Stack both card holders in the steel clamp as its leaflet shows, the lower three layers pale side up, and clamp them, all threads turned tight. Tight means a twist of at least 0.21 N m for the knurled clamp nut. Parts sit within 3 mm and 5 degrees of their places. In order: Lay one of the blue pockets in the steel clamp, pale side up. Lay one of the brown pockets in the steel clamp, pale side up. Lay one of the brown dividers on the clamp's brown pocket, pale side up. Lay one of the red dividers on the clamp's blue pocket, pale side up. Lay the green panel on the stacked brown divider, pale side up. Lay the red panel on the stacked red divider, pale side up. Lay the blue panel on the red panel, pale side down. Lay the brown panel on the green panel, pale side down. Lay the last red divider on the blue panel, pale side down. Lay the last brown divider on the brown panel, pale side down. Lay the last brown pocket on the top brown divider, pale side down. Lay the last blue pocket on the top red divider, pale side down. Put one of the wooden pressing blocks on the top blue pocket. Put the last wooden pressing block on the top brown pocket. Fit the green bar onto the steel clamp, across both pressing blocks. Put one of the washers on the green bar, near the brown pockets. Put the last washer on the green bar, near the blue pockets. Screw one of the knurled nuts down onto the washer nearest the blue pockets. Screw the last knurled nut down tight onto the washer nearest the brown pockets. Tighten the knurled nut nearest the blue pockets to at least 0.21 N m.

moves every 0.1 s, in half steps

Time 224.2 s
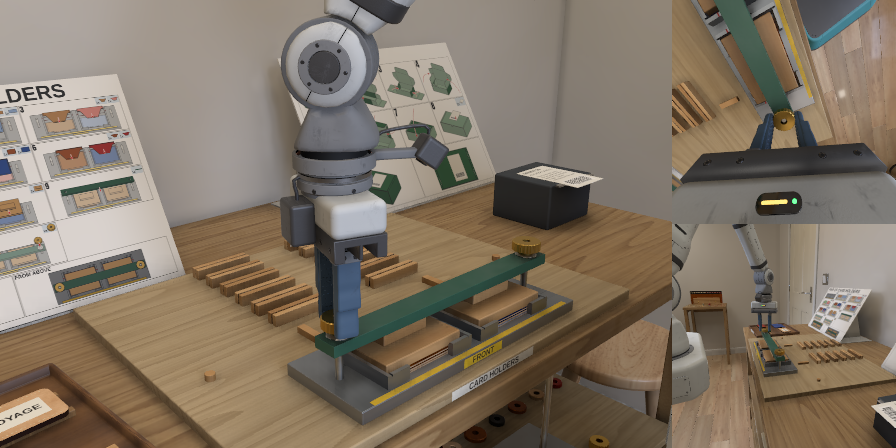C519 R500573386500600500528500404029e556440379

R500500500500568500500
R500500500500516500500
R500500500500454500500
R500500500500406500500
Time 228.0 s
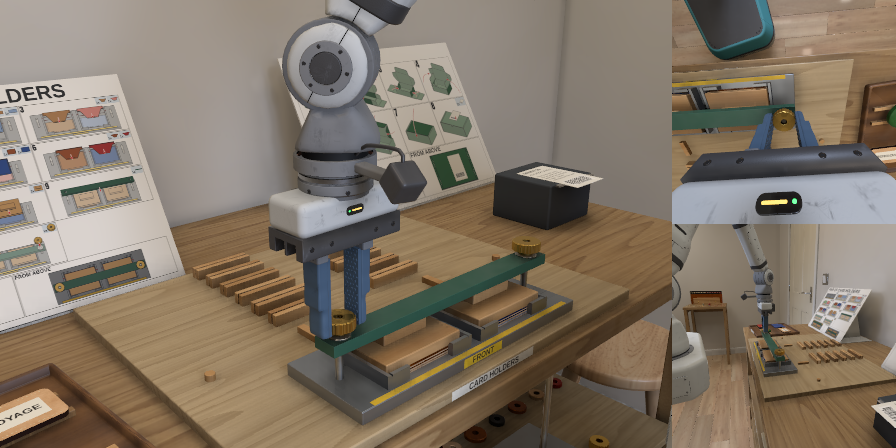C519 R500573386500600500419500442031e556440379

R500500500500618500500
R500500500500620500500
R500500500500620500500
R500500500500620500500
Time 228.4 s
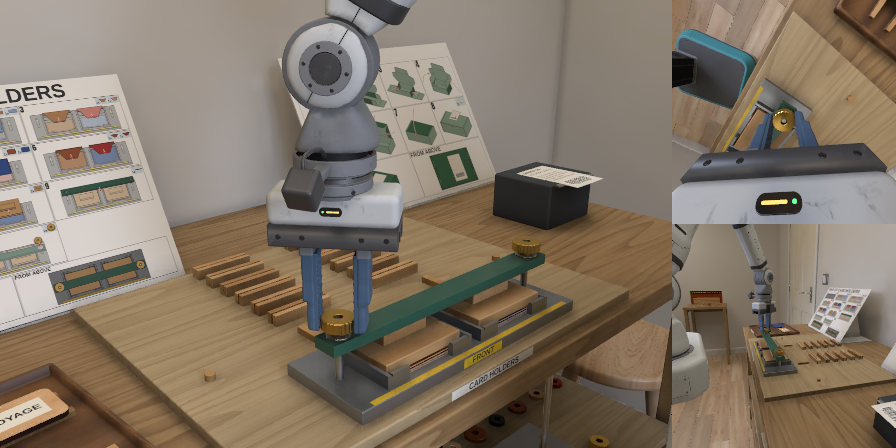C519 R500573386500600500404500527031e556440379

R500500500500620500500
R500500500500620500500
R500500500500620500500
R500500500500620500500
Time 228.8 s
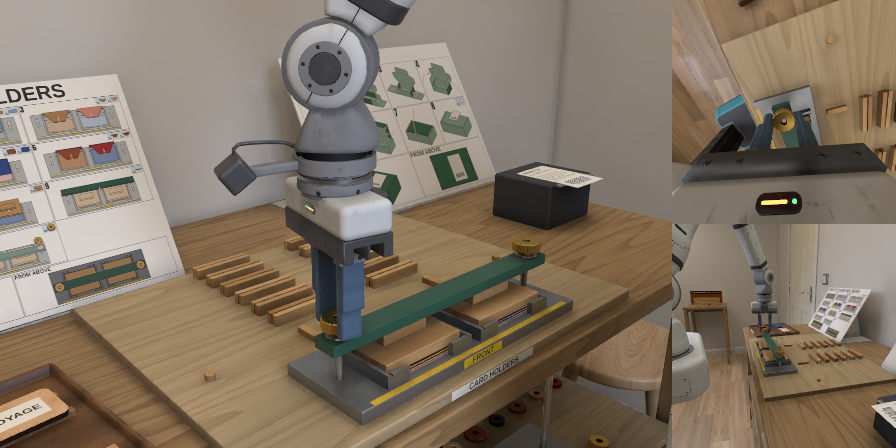C519 R500573386500600500461500592031e556440379

R500500500500620500500
R500500500500620500500
R500500500500618500500
R500500500500618500500
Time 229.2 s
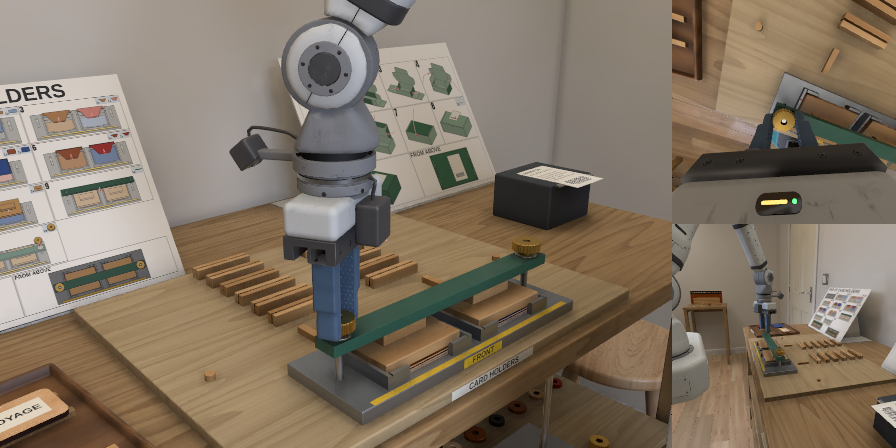C519 R500573386500600500547500588031e556440379

R500500500500620500500
R500500500500620500500
R500500500500620500500
R500500500500620500500
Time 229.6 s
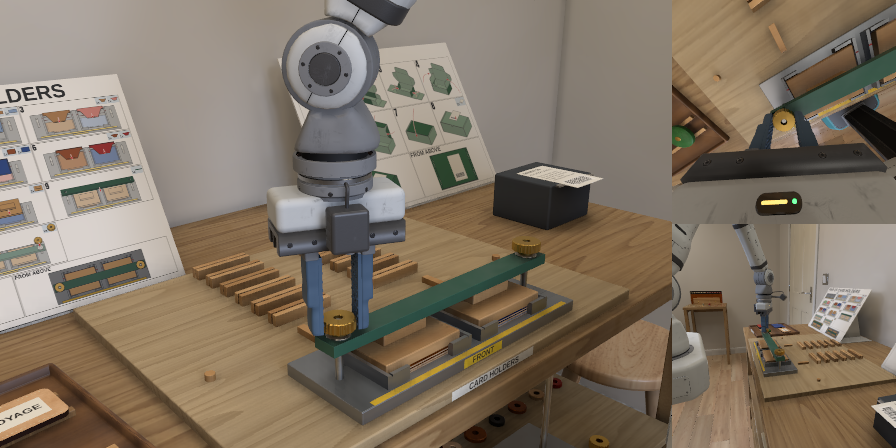C519 R500573386500600500598500518031e556440379

R500500500500620500500
R500500500500620500500
R500500500500620500500
R500500500500620500500
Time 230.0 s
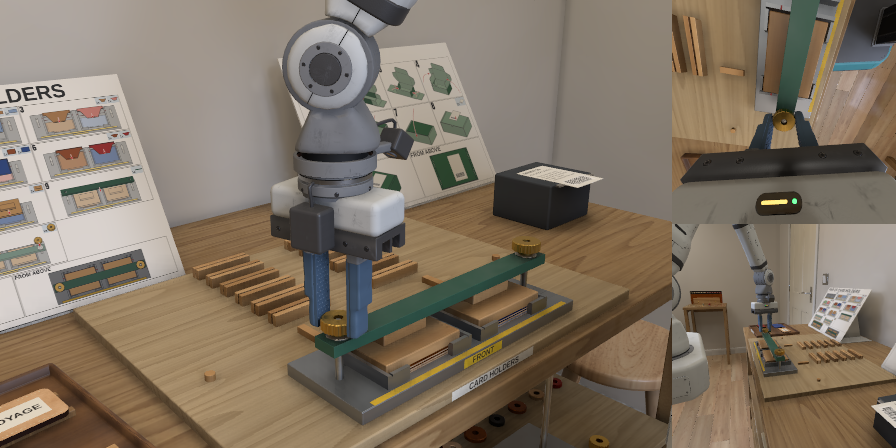C519 R500573386500600500575500434031e556440379

R500500500500620500500
R500500500500610500510
R500500500500568500500
R500500500500516500500
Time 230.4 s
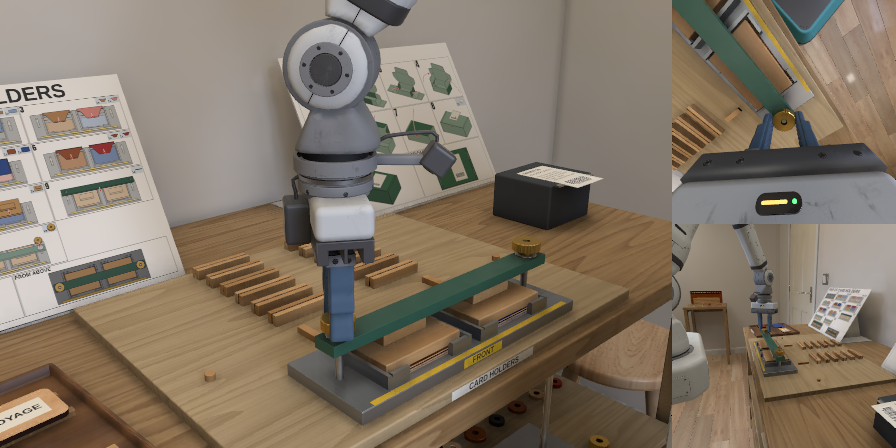C519 R500573386499600500512500401036e556440379

R500500500500454500500
R500500500500406500500
R500500500500384500500
R500500500500380500500
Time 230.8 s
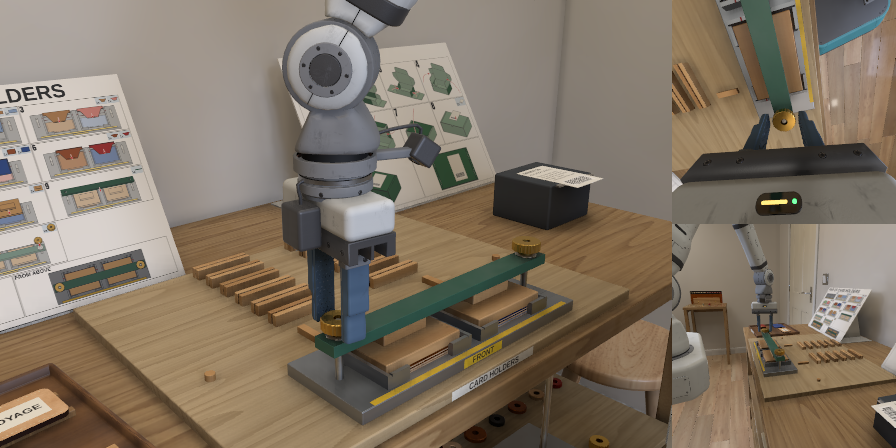C519 R500573386499600500563500423041e555440379

R500498500500380500500
R500498500500380500500
R500500500500380500500
R500500500500382500500
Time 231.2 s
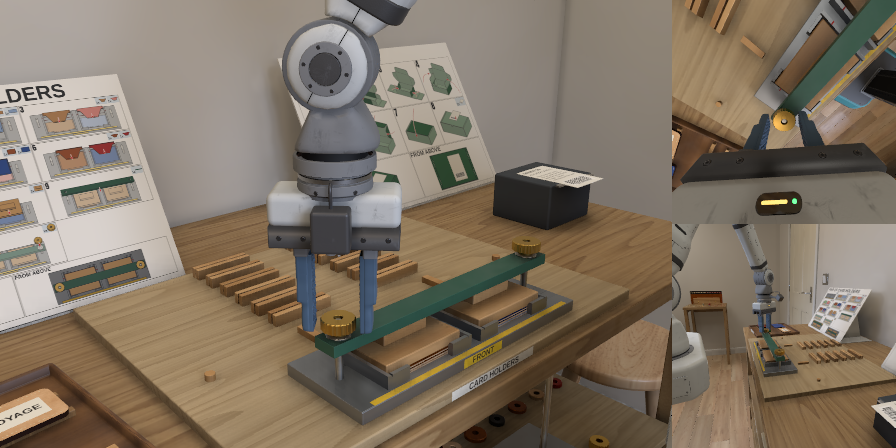C519 R500573386499600500600500490041e556440379

R500500500500382500500
R500500500500380500500
R500500500500380500500
R500500500500380500500
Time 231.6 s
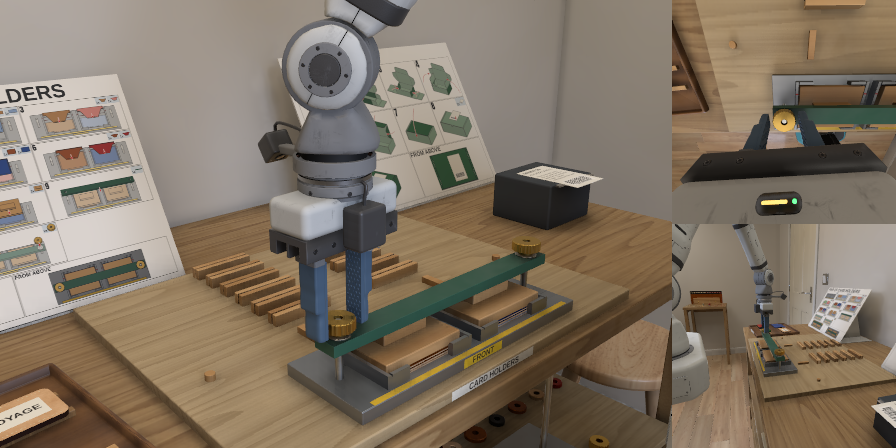C519 R500573386499600499562501579041e555440379

R502498500500380500500
R502498500500380500500
R500500500500380500500
R500500500500382500500
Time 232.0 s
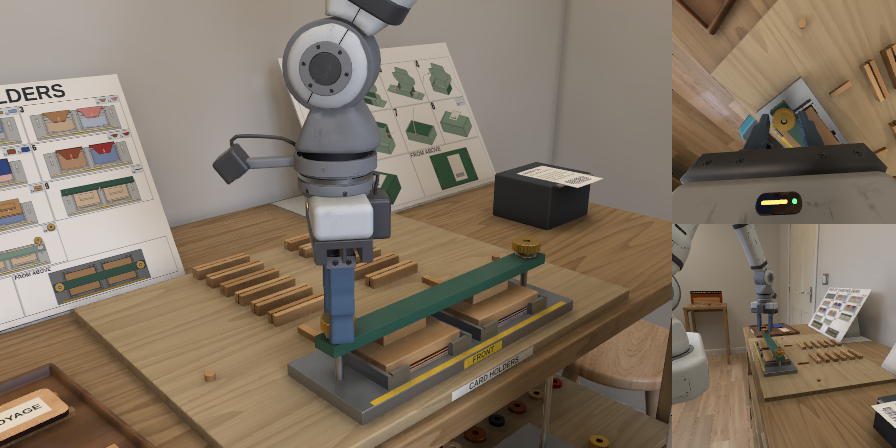C519 R500573386500600499476501597041e556440379

R500500500500382500500
R500500500500380500500
R500500500500380502500
R500500500500380502500
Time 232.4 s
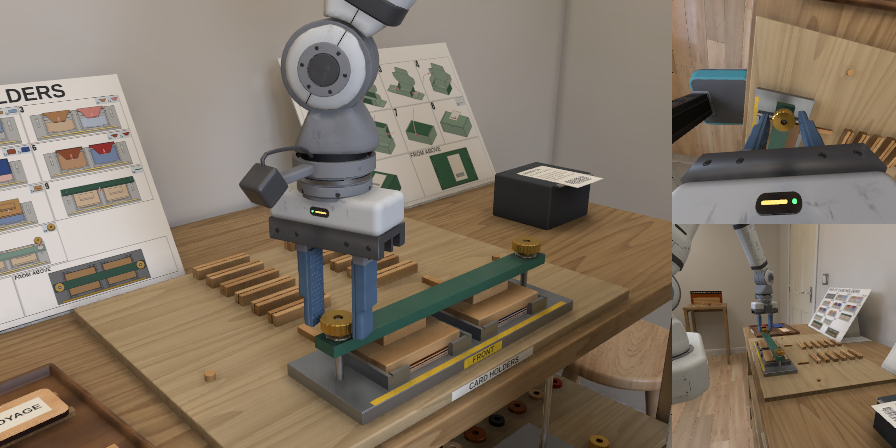C519 R500573386500600499410500543041e555440379

R500498500500380500500
R500500500502380500500
R500500500500380500500
R500500500500382500500
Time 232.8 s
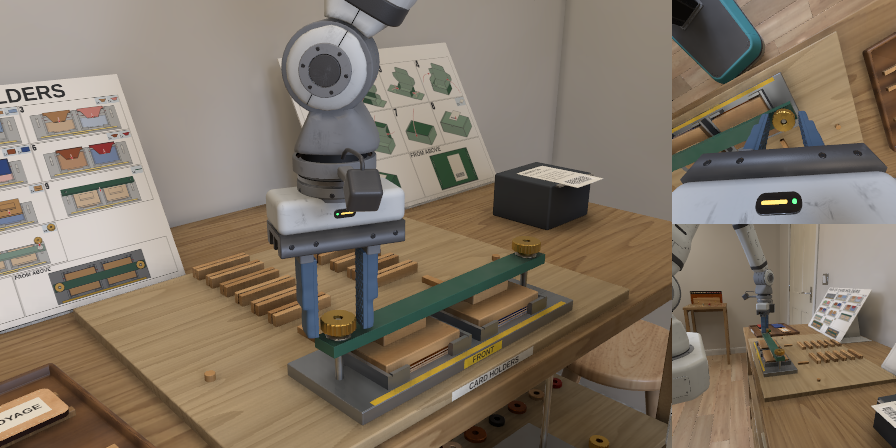C519 R500573386500600500410500456041e555440379

R500500500500382500500
R500500500500388500474
R500498500500430500500
hold
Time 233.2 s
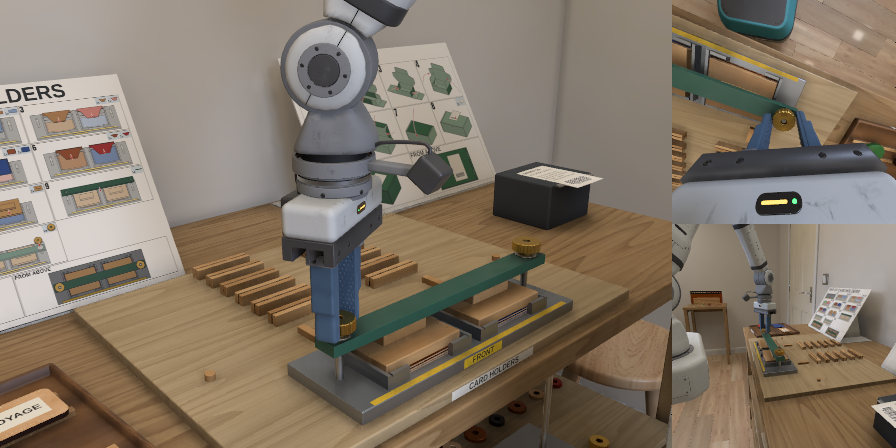C519 R500573386500600500464500407032e555440379

hold
hold
hold
hold
R500500500500550500500
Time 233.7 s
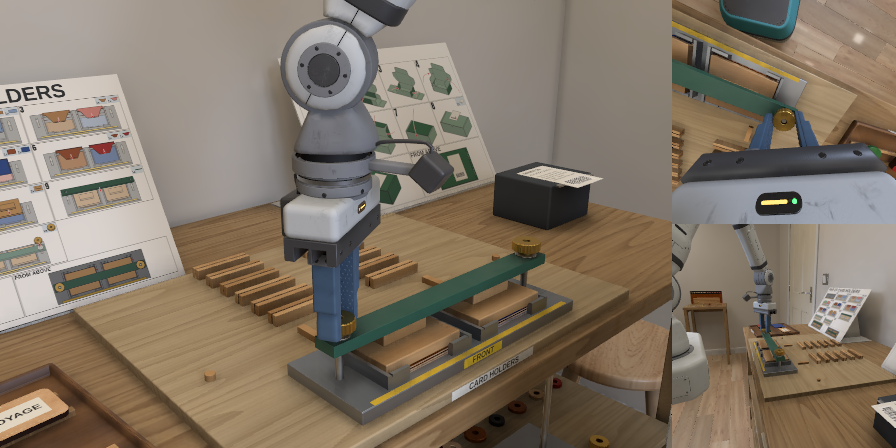C519 R500573386500600500465500406031e555440379

R500500500500600500500
R500500500500618502500
R500500500500618502500
R500500500500620500500
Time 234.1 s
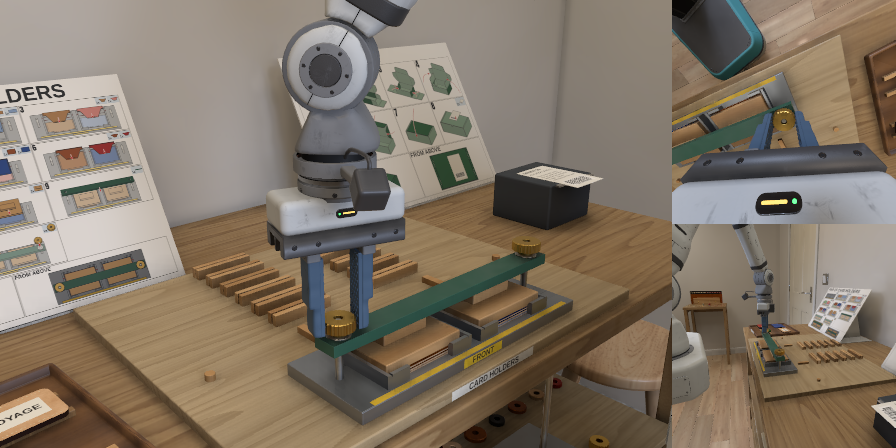C519 R500573386500600500404500471031e555440379

R500500500500620500500
R500500500500620500500
R500500500500620500500
R500500500500620500500
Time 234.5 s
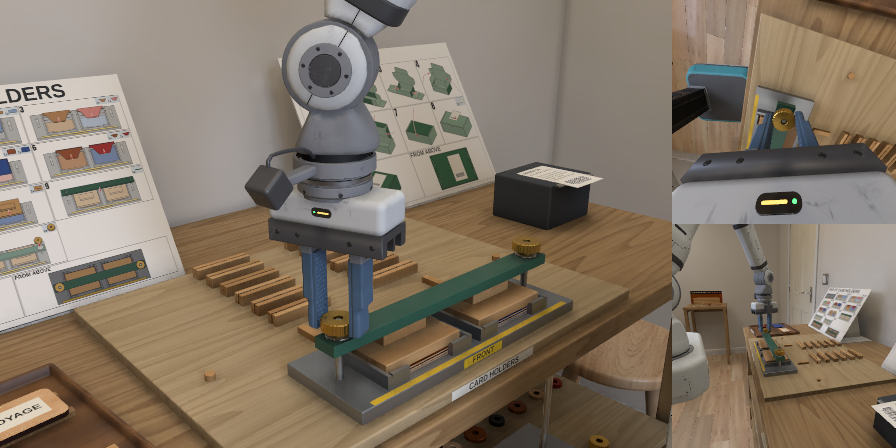C519 R500574386500600500418500557031e555440379

R500500500500620500500
R500500500500620500500
R500500500500620500500
R500500500500620500500
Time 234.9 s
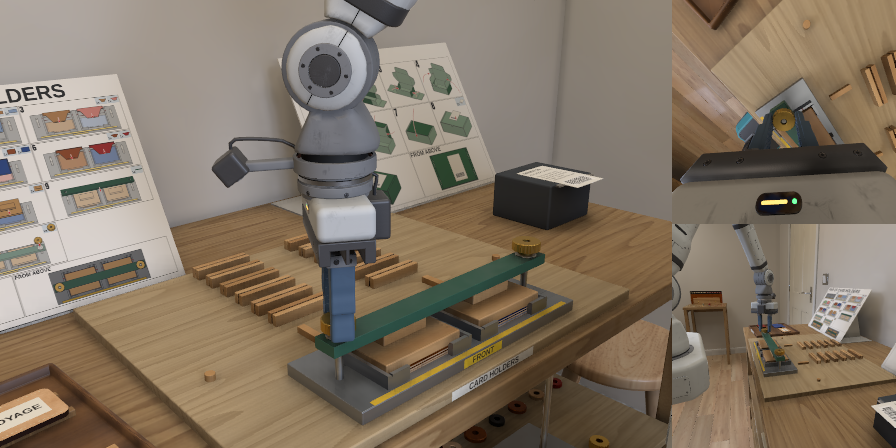C519 R500574386500600500494500600031e555440379

R500500500500620500500
R500500500500620500500
R500500500500620500500
R500500500500620500500
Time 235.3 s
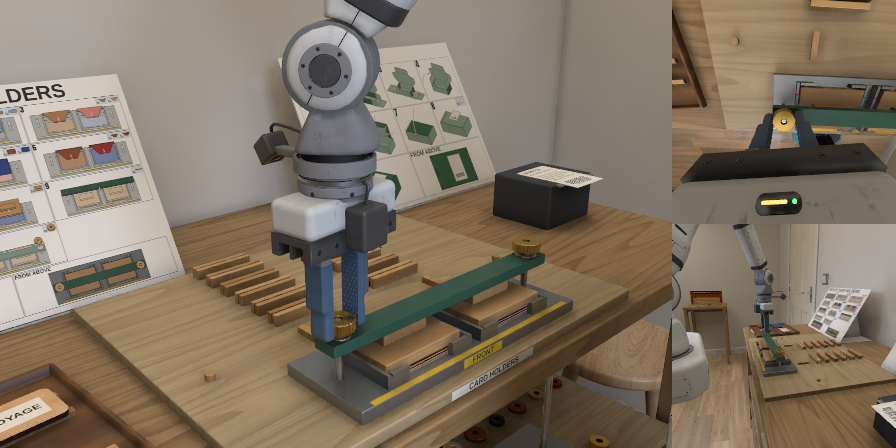C519 R500574386500600499574501567031e555440379

R500500500500620500500
R500500500500620500500
R500500500500620500500
R500500500500620500500
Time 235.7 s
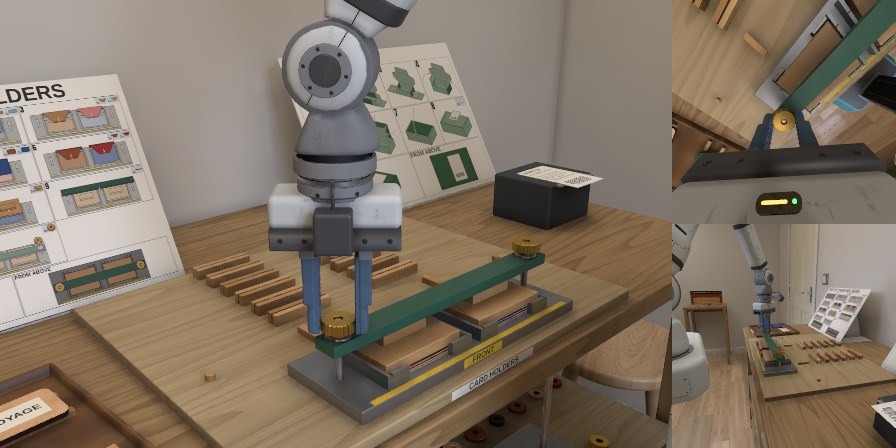C519 R500574386500600499599500485031e555440379

R500500500500616500500
R500500500500588500500
R500500500500558500500
R500500500500544500500
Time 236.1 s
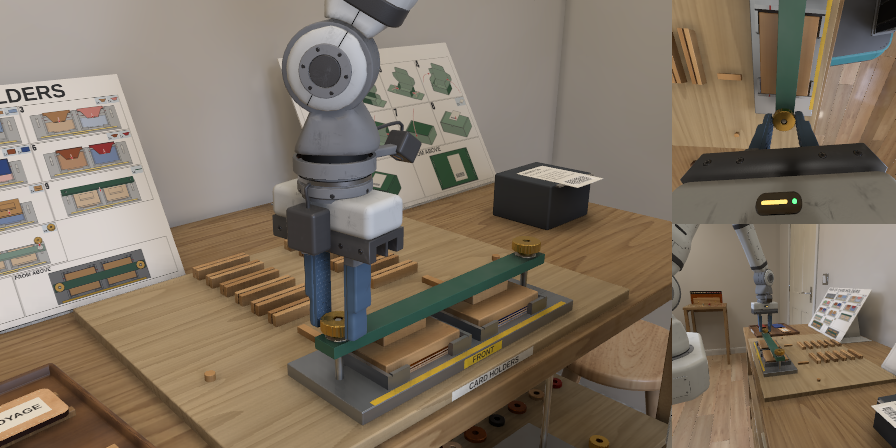C519 R500574386500600499574500432031e555440379

R500500500500540500500
R500500500500540500500
R500500500500546500500
R500500500500572500500
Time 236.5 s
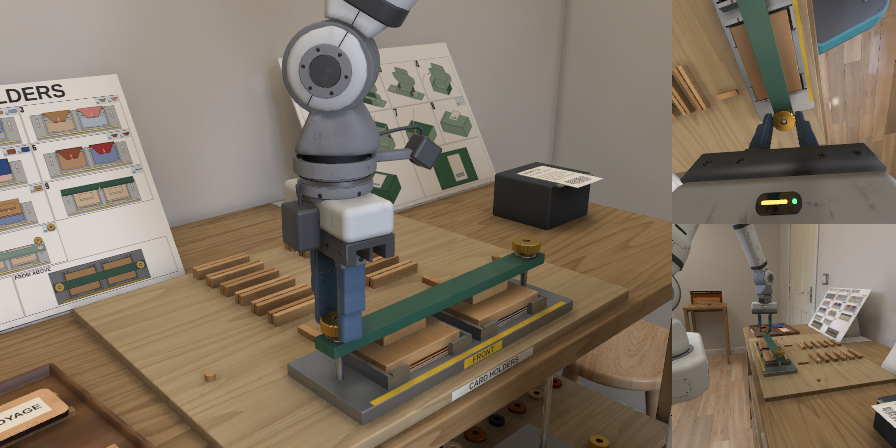C519 R500574386500600500546500411031e555440379

R500500500500594500500
R500500500500568500500
R500500500500526500500
hold
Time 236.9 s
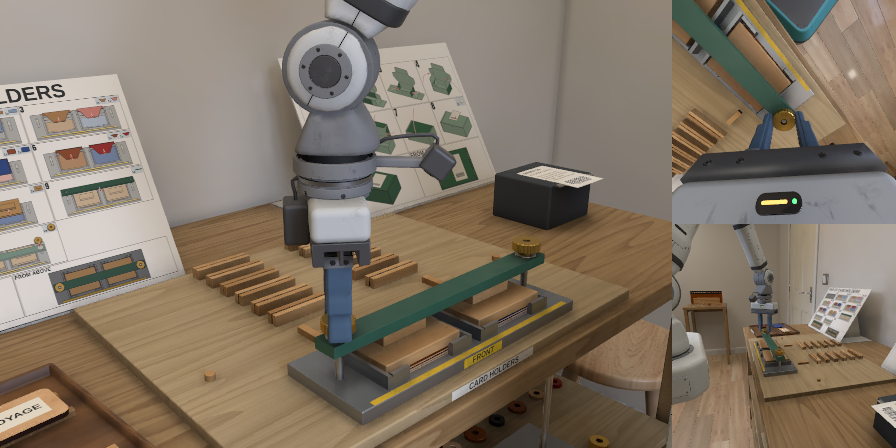C519 R500574386499600500509500400031e555440379

hold
R500500500500500500510
R500500500500492500509
R500500500500450500500
R500500500500404500500
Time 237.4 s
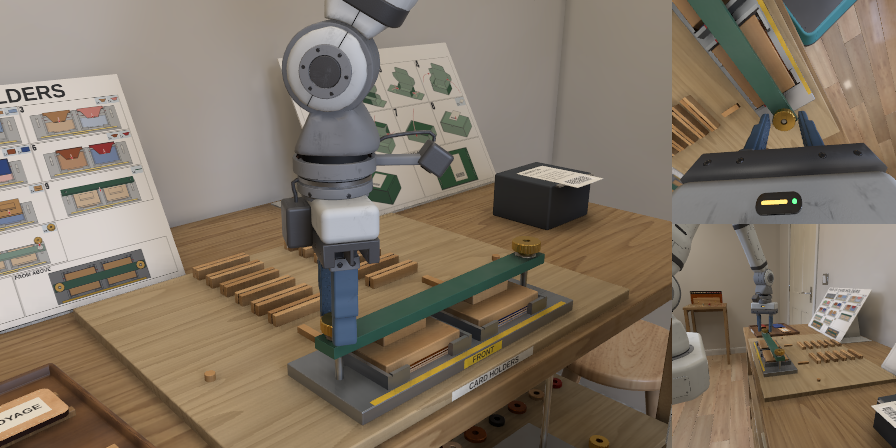C519 R500574386500600500534500406040e555440379

R500498500500384500500
R500498500500382500500
R500500500500380500500
R500500500500380500500
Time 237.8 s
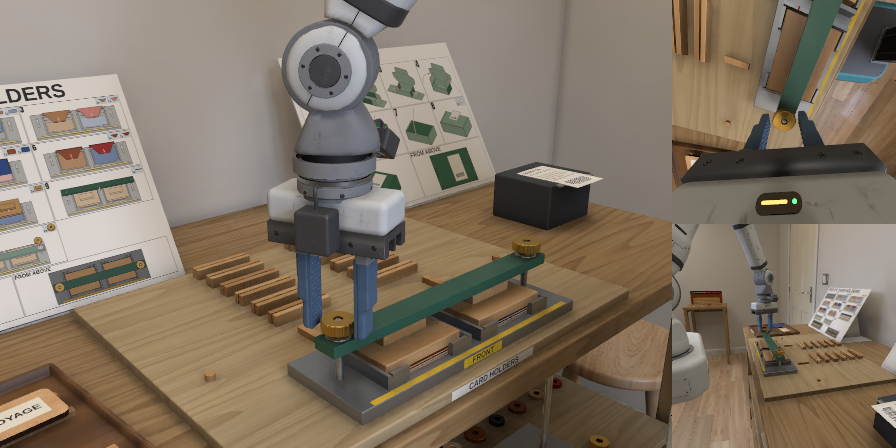C519 R500574386500600500595500467040e555440379

R500500500500380500500
R502500500500380500500
R502500500500380500500
R500500500500382500500
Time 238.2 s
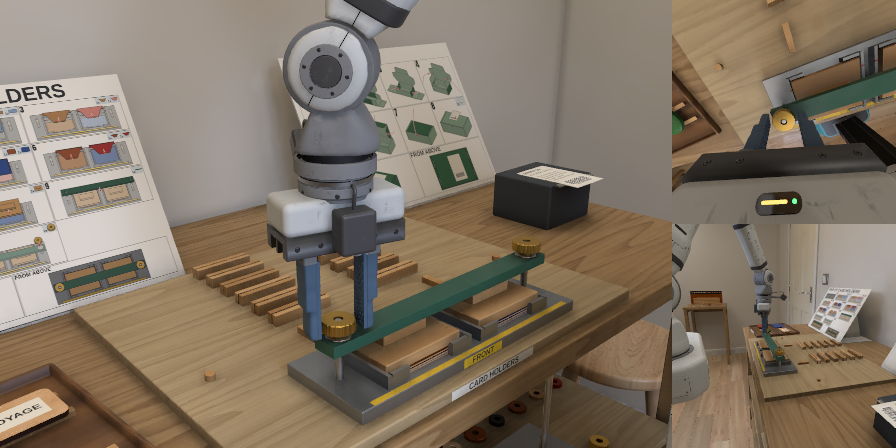C519 R500574386499600500584501554040e555440379

R500500500500382500500
R500500500500388500475
R500498500500430500500
R500498500500476500500
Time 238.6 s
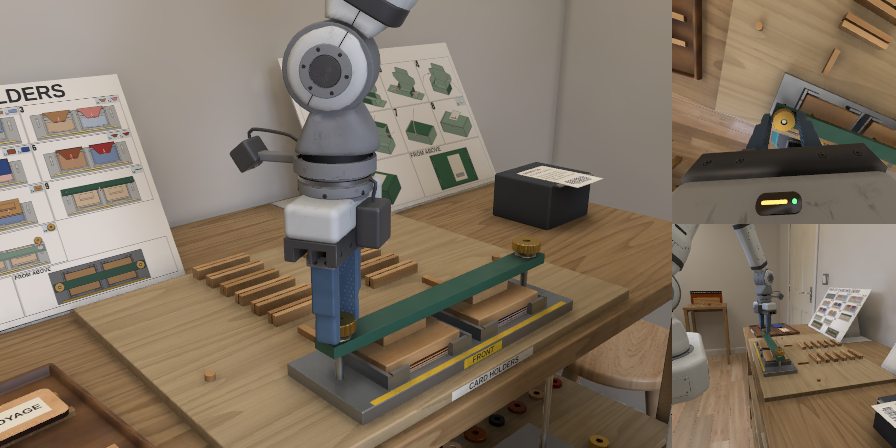C519 R500574386499600499536501593032e555440379

hold
hold
hold
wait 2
R500500500500506500500
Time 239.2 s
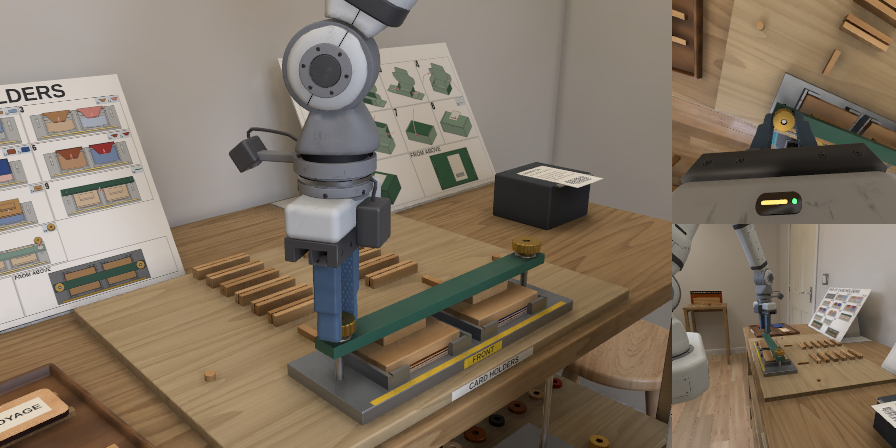C519 R500574386499600499535501593029e555440379

R500500500500536500500
R500500500500570500500
R500500500500586500500
R500500500500584500500
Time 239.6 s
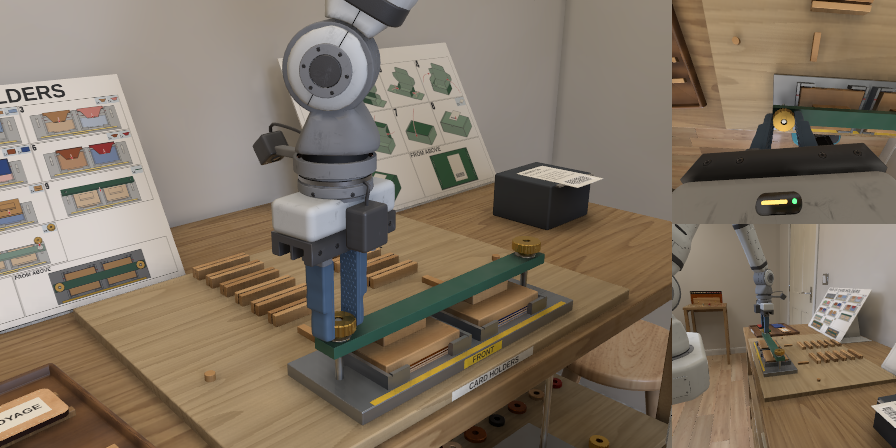C519 R500574386499600500571501571029e555440379

R500500500500564500500
R500500500500542500500
R500500500500532500500
R500500500500530500500
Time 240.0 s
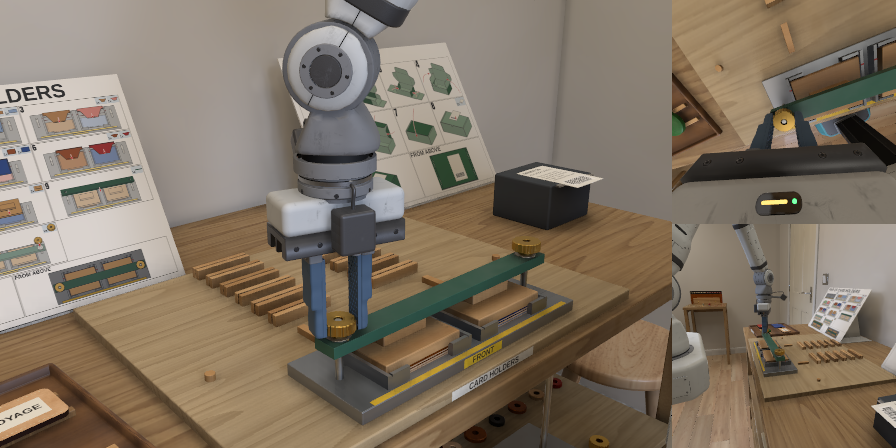C519 R500574386499600500592501540029e555440379

R500500500500530500500
R500500500500530500500
R500500500500530500500
R500500500500530500500
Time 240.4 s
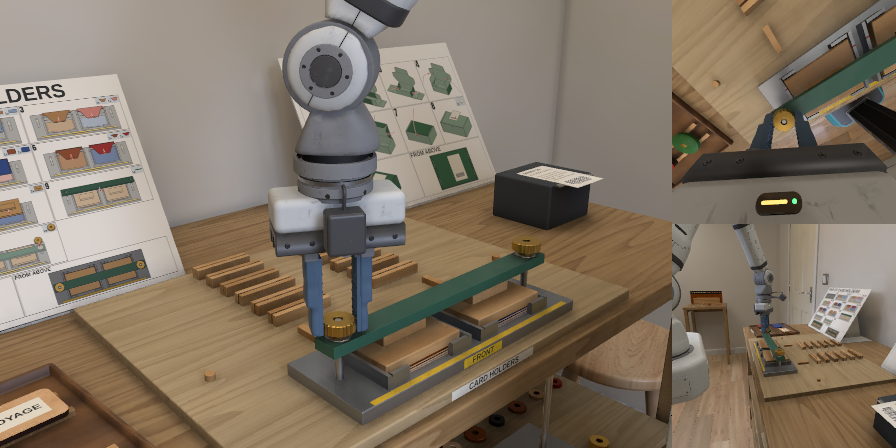C519 R500574386499600500598501519029e555440379

R500500500500530500500
R500500500500530500500
R500500500500530500500
R500500500500530500500
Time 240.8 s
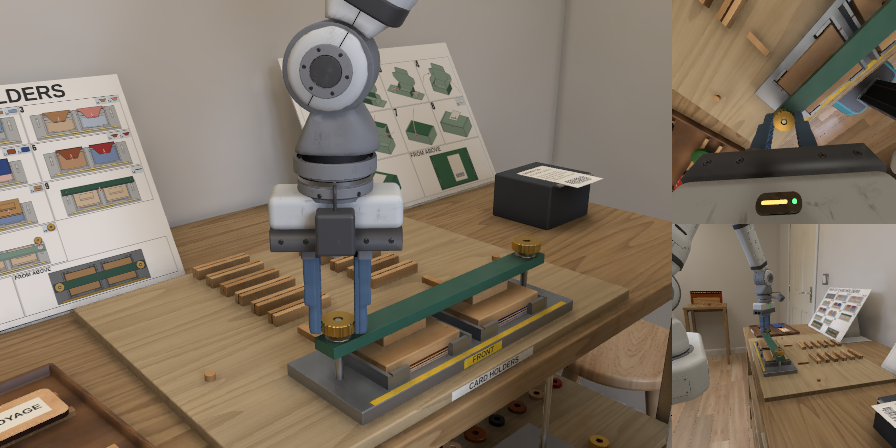C519 R500574386500600500600500497030e555440379

R500500500500530500500
R500500500500490500500
hold
hold
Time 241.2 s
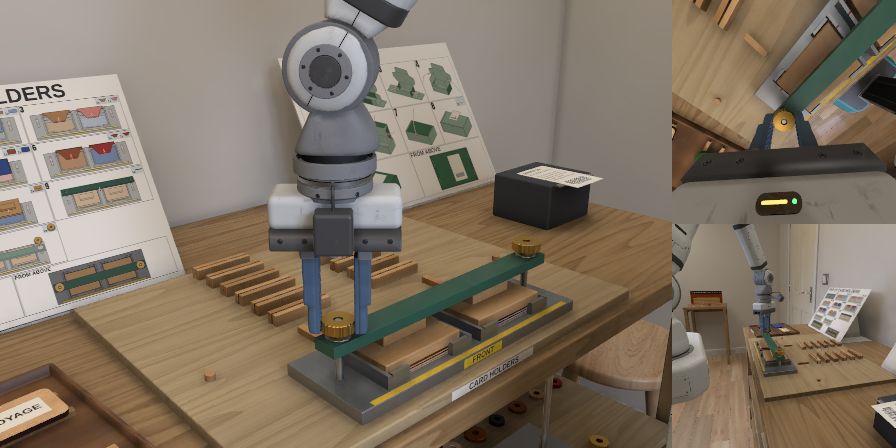C519 R500574386500600500600500497030e555440379

hold
hold
R500500500500516500500
R500500500500534500500
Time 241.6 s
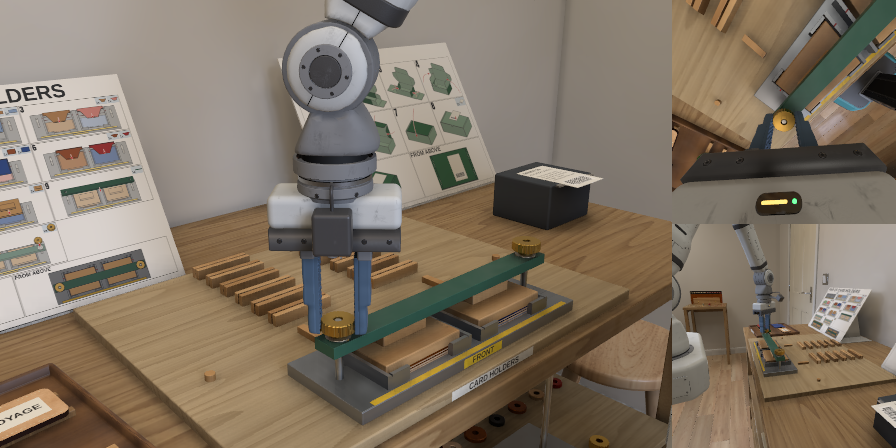C519 R500574386500600500599500490031e555440379

R500500500500542500500
R500500500500542500500
R500500500500542500500
R500500500500540500500
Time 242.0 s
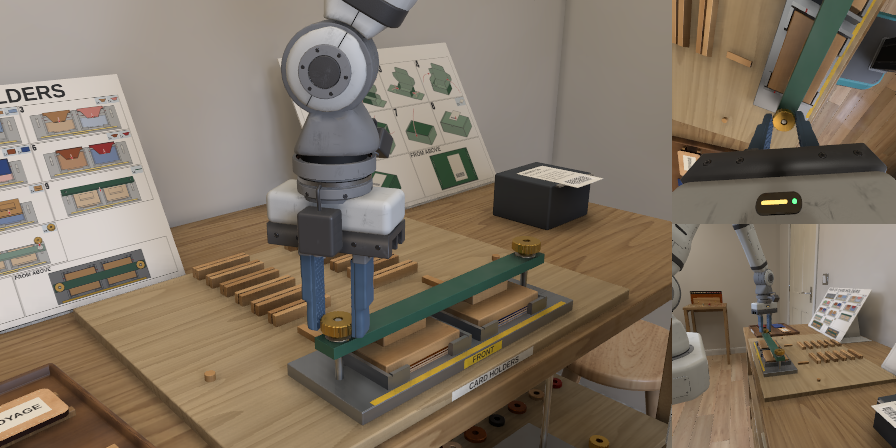C519 R500574386500600500592500460032e555441379

R500500500500524502500
hold
R500500500500502500500
hold
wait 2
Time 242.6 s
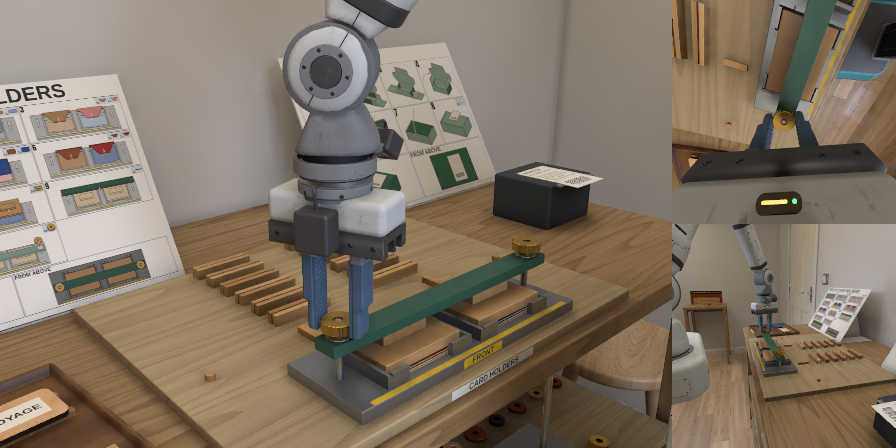C519 R500574386499600500589500454031e555440379

hold
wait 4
R500498500500500500513
hold
hold
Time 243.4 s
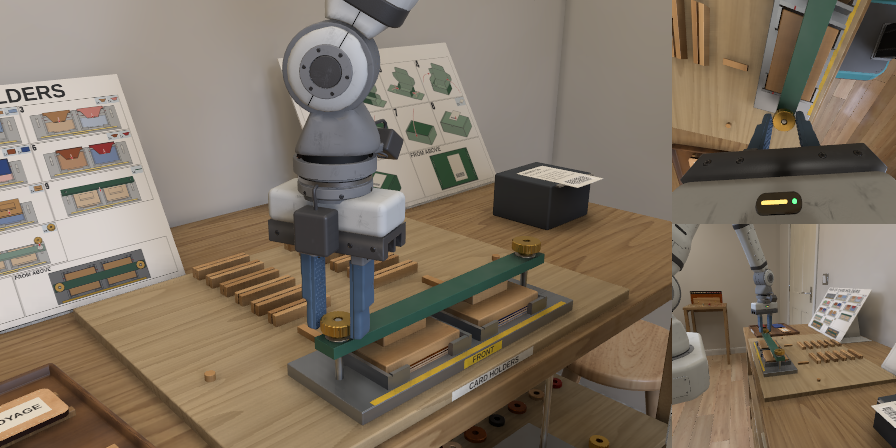C519 R500574386500600500589500454038e555440379

hold
R500500500
hold
R500498500
R500484500
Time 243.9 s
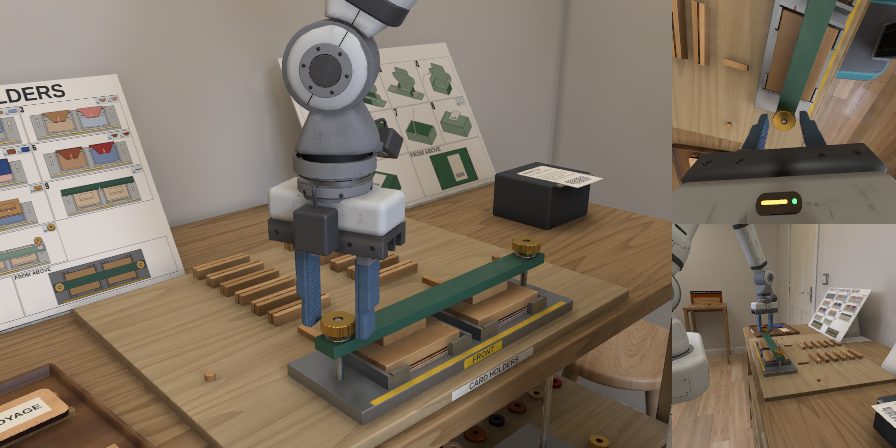C519 R500573386500600500589500454044e555440379

R502470502500498500500
R509466507500490500503
R519470515500476500500
R534482530500450500500
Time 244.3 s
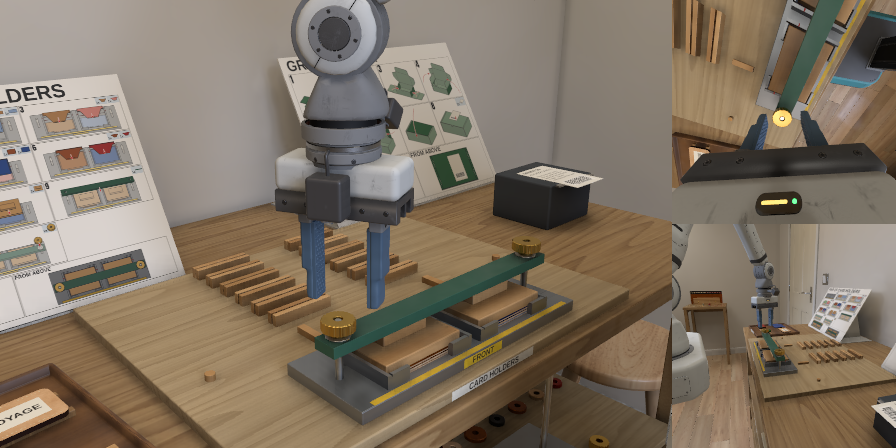C519 R502566388499600500594501466047e561437379

R553494542500426498500
R564500554500412498500
R568500557500404500500
R570498559500402500500
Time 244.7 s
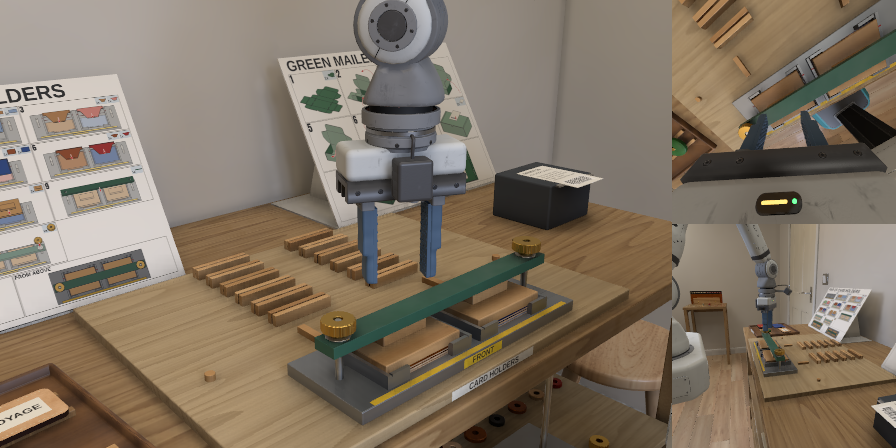C519 R516566400499600500595501532047e569434383

R568498559500400500500
R568500557502400498500
R570500557502400498500
R570500559500400500500
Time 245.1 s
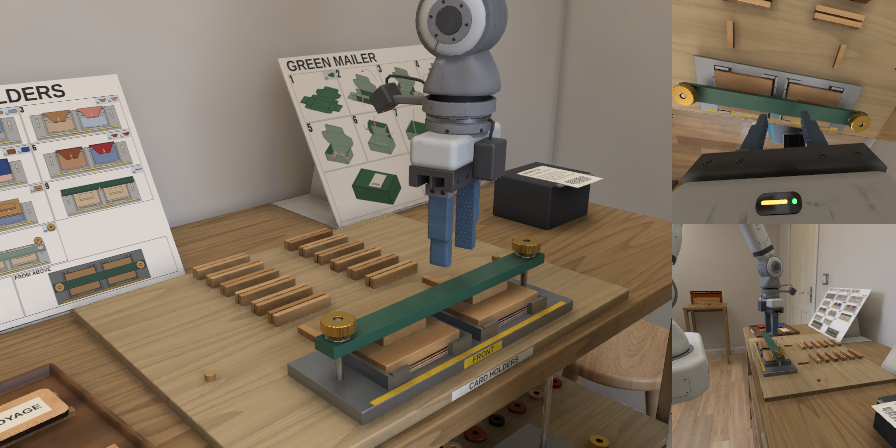C519 R531566413500600500548500588047e577431387

R570500559500400500500
R568500559500400500500
R566500558502402500500
R564500554502408500500
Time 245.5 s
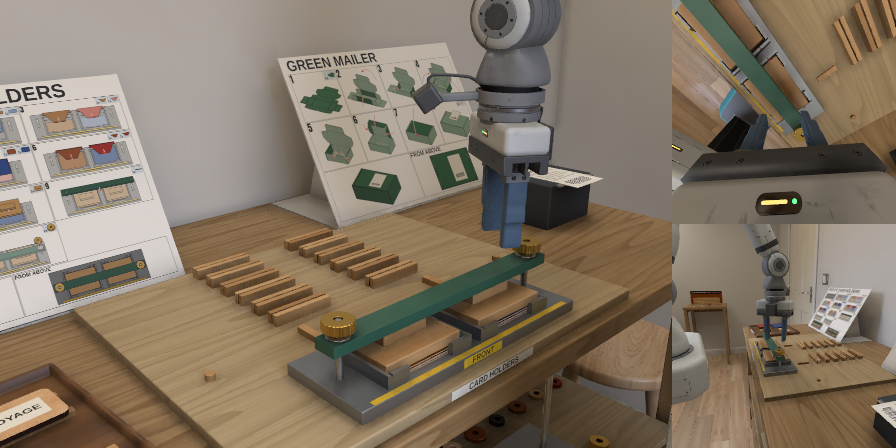C519 R546566426499600499477500597047e584430392

R557500548502418498500
R541500535502440498500
R524500522500462498500
R511502511500480500500
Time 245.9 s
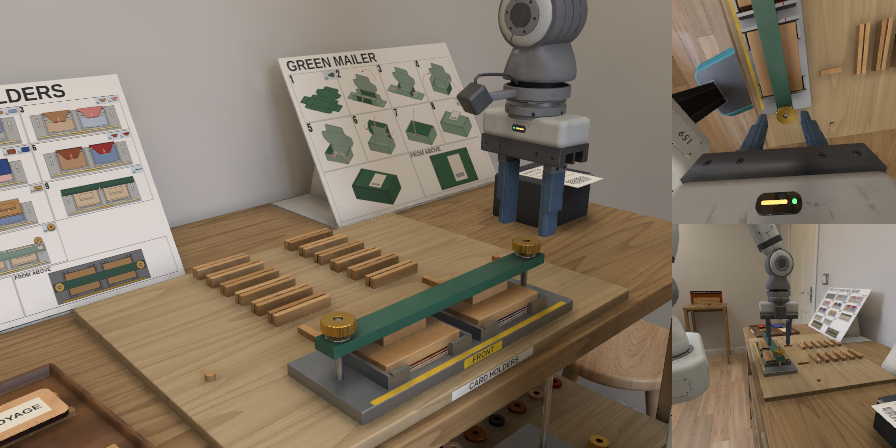C519 R554566433500600499441500581047e588430395

R504506506
hold
hold
hold
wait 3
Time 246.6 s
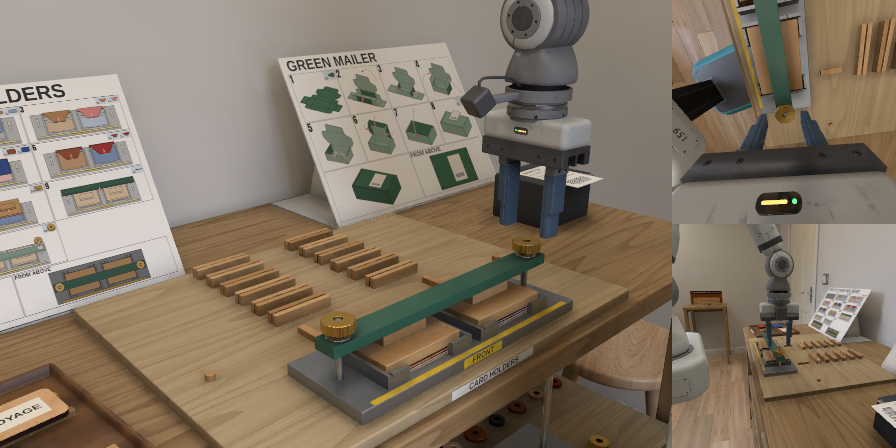C519 R554567433499600500440500580047e588430396

hold
R500506500
R500512500
R500522502
R500528504502500500500
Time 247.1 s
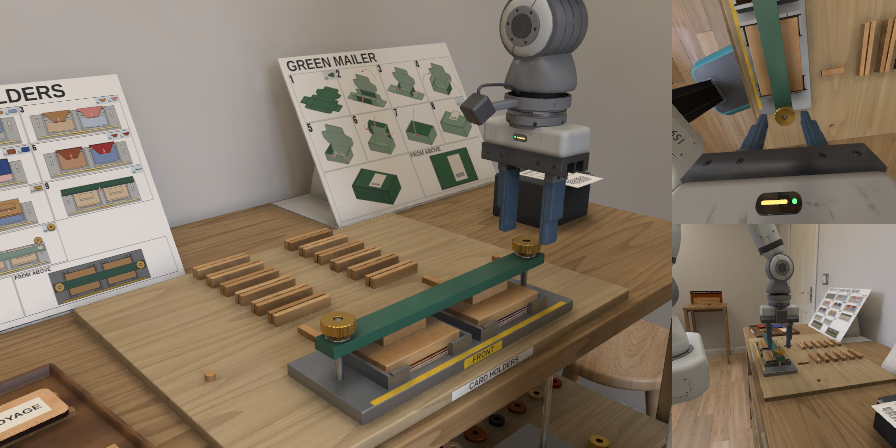C519 R554570433499600500440500580047e586431398

R500524502
R500514500
hold
R500502500
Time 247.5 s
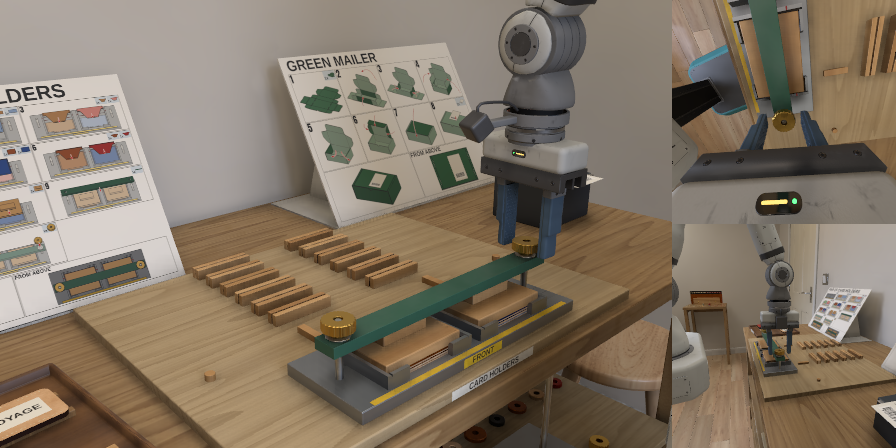C519 R554573433500600500440499580047e583433401

R500500500500500500468
hold
hold
hold
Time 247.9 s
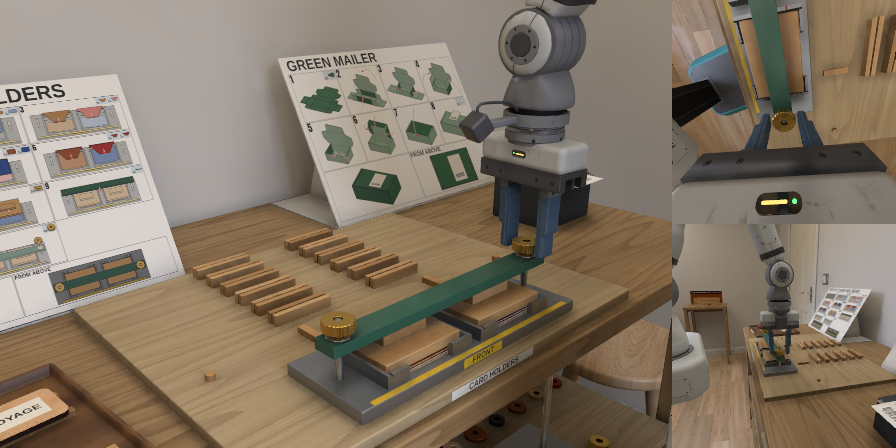C519 R554574433500600500440499580034e583433401

hold
hold
hold
hold
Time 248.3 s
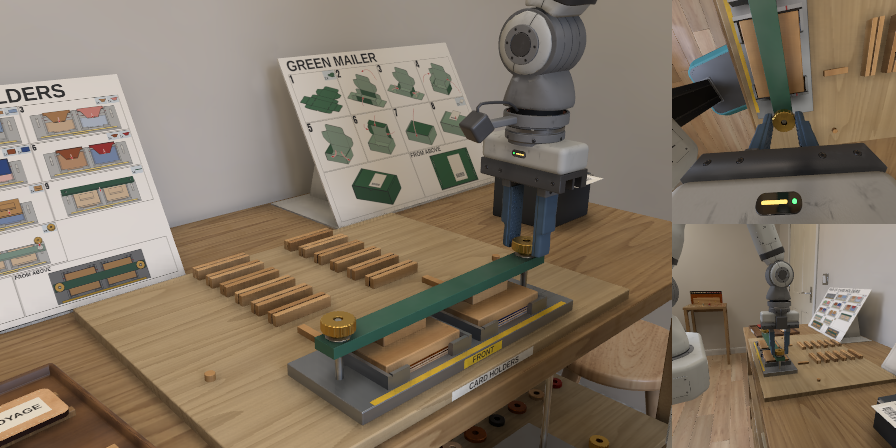C519 R554574433500600500440499580031e583433401

hold
R500500500500532500500
R500500500500564500500
R500500500500576500500
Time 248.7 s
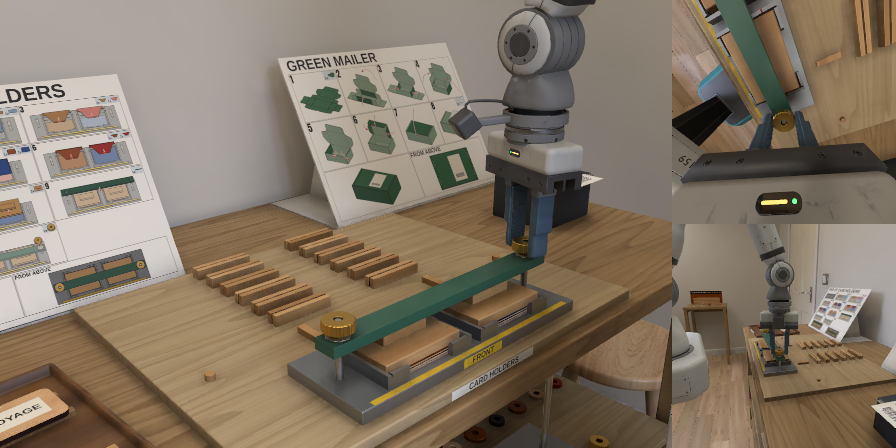C519 R554574433500600500467500594030e583433401

R500500500500572500500
R500500500500556500500
R500500500500482500500
hold
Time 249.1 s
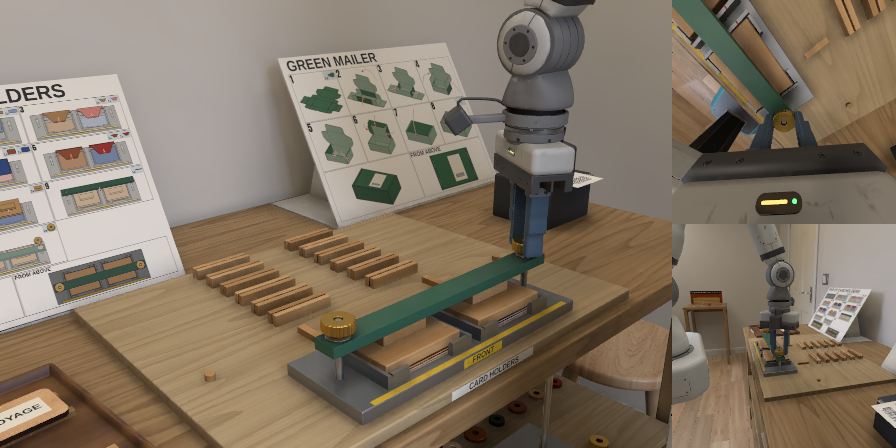C519 R554574433500600500480500598029e583433401

hold
hold
R500500500500500500500
hold
hold
